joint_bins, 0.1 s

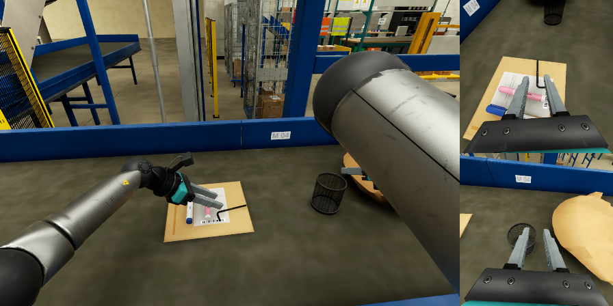R joints 105 -8 127 98 143 62 -116, 552 -389 148, 82 -4 -58, -5 -100 0, 30. L joints 57 18 -54 55 -88 57 -59, 568 -18 64, 23 -73 -64, -96 -29 -1, 31. Torso joints 281. Camera 99 -9 504, 85 -9 -52, -11 -99 0

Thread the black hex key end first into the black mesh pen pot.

126 129 128 123 128 125 130 95 128 124 128 121 129 127 123 78 128
